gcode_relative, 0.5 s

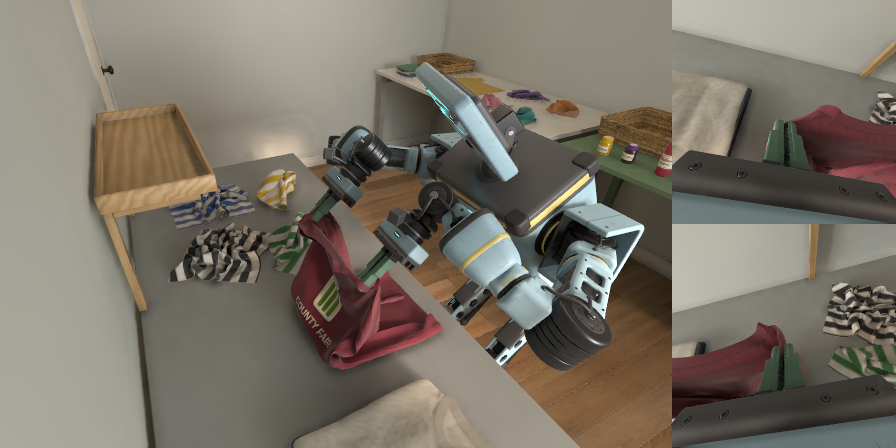R 584 -119 1075, 75 0 -67, 1 -100 0, 4. L 575 131 1066, 74 -1 -68, -1 -100 0, 4. Base. Camera 893 660 1611, -35 -75 -56, -91 42 0

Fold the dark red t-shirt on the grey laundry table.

T1 G91 G1 X0.0 Y0.0 Z0.0 A0.0 B0.0 C0.0 S0.0
T2 G91 G1 X0.0 Y0.0 Z0.0 A0.0 B0.0 C0.0 S5.9
M100 (base) 82.7 -0.1 -0.3
